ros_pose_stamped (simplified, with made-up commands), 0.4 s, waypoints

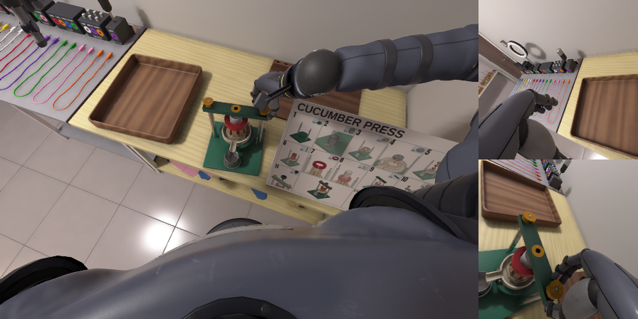R 435 -155 211, 0 -1 -100, 94 33 -1, 34, tips 15 22 125, 24 70 125, 6 71 125, -10 40 62, -22 40 56. L 551 268 431, 1 0 -100, -97 -26 -1, 96, tips 15 12 123, 21 -106 124, 4 -106 125, -13 -107 122, -28 -104 102. Base. Head -12 66. Camera 107 -14 654, 40 -8 -91, -21 -98 0
right_pose: {position: {x: 0.4350, y: -0.1546, z: 0.2106}, orientation: {x: 0.577, y: 0.817, z: -0.006, w: 0.001}}
right_gripper: {position: 0.0340}
right_thumb: {thumb_x: 0.0150, thumb_y: 0.0217, thumb_z: 0.1246}
right_index: {index_x: 0.0236, index_y: 0.0704, index_z: 0.1252}
right_middle: {middle_x: 0.0059, middle_y: 0.0710, middle_z: 0.1253}
right_ring: {ring_x: -0.0096, ring_y: 0.0402, ring_z: 0.0617}
right_little: {little_x: -0.0217, little_y: 0.0397, little_z: 0.0562}
left_pose: {position: {x: 0.5508, y: 0.2676, z: 0.4313}, orientation: {x: -0.794, y: 0.608, z: -0.002, w: 0.002}}
left_gripper: {position: 0.0960}
left_thumb: {thumb_x: 0.0151, thumb_y: 0.0120, thumb_z: 0.1231}
left_index: {index_x: 0.0211, index_y: -0.1057, index_z: 0.1242}
left_middle: {middle_x: 0.0040, middle_y: -0.1062, middle_z: 0.1253}
left_ring: {ring_x: -0.0125, ring_y: -0.1069, ring_z: 0.1215}
left_little: {little_x: -0.0281, little_y: -0.1044, little_z: 0.1022}
base: {forward: 0.0000, left: 0.0000, turn_left: 0.000}
head: {pan: -0.210, tilt: 1.153}

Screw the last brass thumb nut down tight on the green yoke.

right_pose: {position: {x: 0.4355, y: -0.1536, z: 0.2113}, orientation: {x: 0.288, y: 0.958, z: -0.002, w: 0.001}}
right_gripper: {position: 0.0334}
right_thumb: {thumb_x: 0.0150, thumb_y: 0.0227, thumb_z: 0.1246}
right_index: {index_x: 0.0236, index_y: 0.0705, index_z: 0.1252}
right_middle: {middle_x: 0.0059, middle_y: 0.0712, middle_z: 0.1252}
right_ring: {ring_x: -0.0096, ring_y: 0.0406, ring_z: 0.0652}
right_little: {little_x: -0.0210, little_y: 0.0389, little_z: 0.0594}
left_pose: {position: {x: 0.5516, y: 0.2691, z: 0.4303}, orientation: {x: -0.794, y: 0.608, z: -0.002, w: 0.001}}
